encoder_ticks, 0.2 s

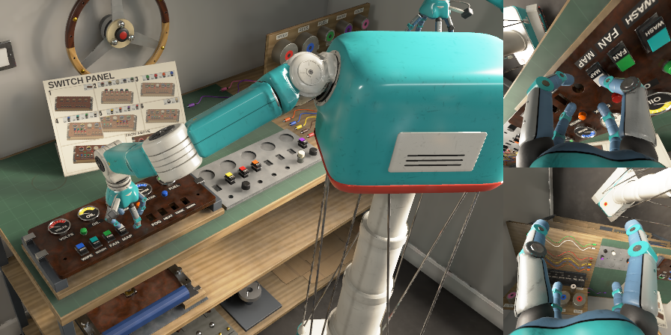R joints 79 47 -46 112 99 -112 -8, 386 -162 473, 0 0 -100, 0 100 0, 126, tips 0 -73 123, 72 0 123, 0 72 123, -72 0 123. L joints -47 63 15 83 85 -58 -88, 73 679 97, 6 -8 -99, -60 79 -10, 52, tips 0 32 123, 34 0 123, 0 -34 123, -33 0 123. Torso joints 680. Base. Camera -996 509 1111, 78 -11 -62, -9 -99 6
2950,2581,1524,3317,3172,770,1954,126,0,-73,123,72,0,123,0,72,123,-72,0,123,1512,2766,2219,2992,3016,1387,1050,52,0,32,123,34,0,123,0,-34,123,-33,0,123,680,0,0,2048

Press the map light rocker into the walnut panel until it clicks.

2952,2579,1523,3315,3172,770,1956,126,0,-73,123,72,0,123,0,72,123,-72,0,123,1516,2761,2219,2982,3025,1386,1034,60,0,39,126,34,0,123,0,-34,123,-33,0,123,680,0,0,2048
